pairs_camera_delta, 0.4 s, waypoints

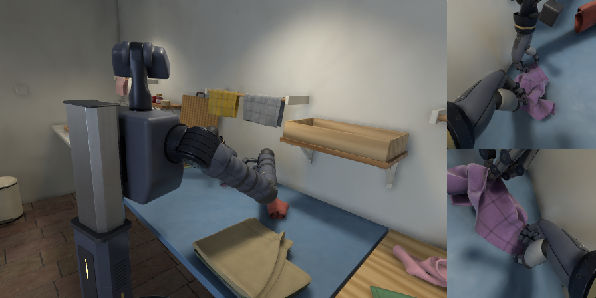R 173 191 1337, -2 96 28, -17 -28 94, 32, tips 15 24 124, 21 70 125, 4 71 125, -13 71 122, -28 73 109. L 34 104 1341, -5 96 27, -99 -1 -17, 0, tips 14 -38 126, 22 -51 126, 3 -52 126, -13 -47 121, -27 -48 110. Base. Camera 556, 5 -96 -27

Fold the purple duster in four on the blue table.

R: position x=+0 y=+3 z=+1 grip=-4 thumb thumb_x=+0 thumb_y=+4 thumb_z=+0 index index_x=+0 index_y=-3 index_z=+0 middle middle_x=+0 middle_y=-4 middle_z=+0 ring ring_x=+0 ring_y=-4 ring_z=+0 little little_x=+0 little_y=-4 little_z=+0 | L: position x=+0 y=+0 z=+0 thumb thumb_x=+5 thumb_y=-39 thumb_z=-20 index index_x=-3 index_y=+21 index_z=-9 middle middle_x=+2 middle_y=+12 middle_z=-6 little little_x=+0 little_y=+0 little_z=+0 | base forward=+0 left=+0 turn_left=+0.0
